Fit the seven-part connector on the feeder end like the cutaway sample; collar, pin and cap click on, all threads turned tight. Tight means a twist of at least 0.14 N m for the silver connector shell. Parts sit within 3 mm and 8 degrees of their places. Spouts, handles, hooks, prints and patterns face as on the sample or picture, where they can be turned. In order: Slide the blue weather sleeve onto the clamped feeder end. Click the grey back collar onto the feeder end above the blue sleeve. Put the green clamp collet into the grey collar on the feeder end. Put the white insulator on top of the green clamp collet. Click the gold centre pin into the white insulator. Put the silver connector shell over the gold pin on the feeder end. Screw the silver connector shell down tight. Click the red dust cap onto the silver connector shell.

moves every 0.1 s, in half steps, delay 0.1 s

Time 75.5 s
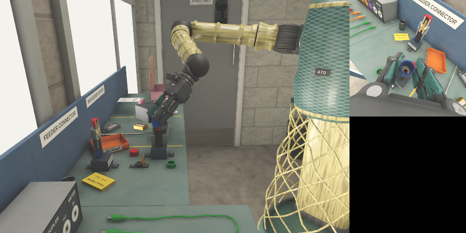C519 R483566464436567462449500586035e508498602

R499530501
R499538499
R499548499
R499554499
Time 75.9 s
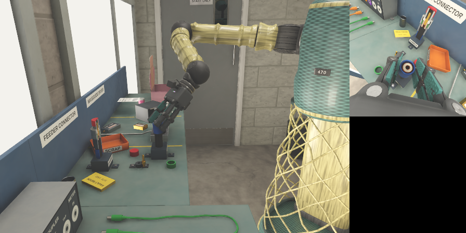C519 R483573465436567462449500586035e508501601

R499560499
R496556499
R497544497
R499530499
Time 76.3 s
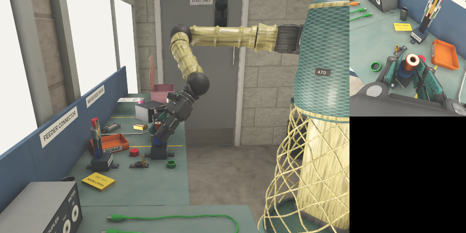C519 R483584465436567462449500586035e507505599

R499524499
hold
hold
R499514499501500499525
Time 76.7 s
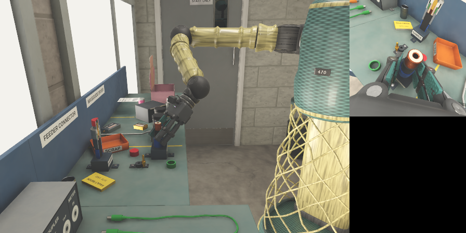C519 R483585465436567462449500586035e507506598

hold
hold
hold
R506492503
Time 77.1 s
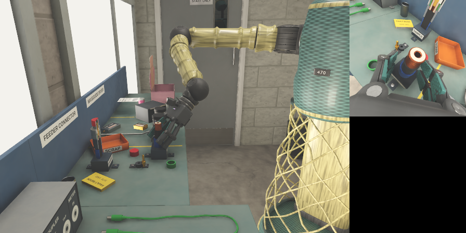C519 R482587464436567462449500586060e507506598

R510486507
R523474513
R541458523e507494528
R548438524e509484532
